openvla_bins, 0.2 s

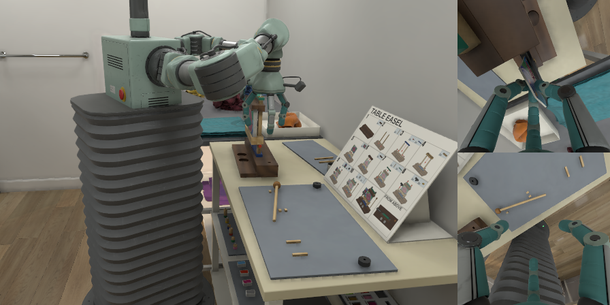R 108 -82 1109, -2 94 33, -83 17 -53, 93, tips 0 -54 147, 47 27 147, -47 27 147. L 100 -205 1704, 0 95 30, -99 4 -13, 2, tips 0 10 147, 8 -5 146, -7 -5 147. Base. Camera 571, 2 -94 -33

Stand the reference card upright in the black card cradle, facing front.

128 128 128 128 128 128 167 128 128 128 128 128 128 128 128 128 128 128 128 128 128 128 0 128 130 129 128 127 129 127 126 129 128 128 128
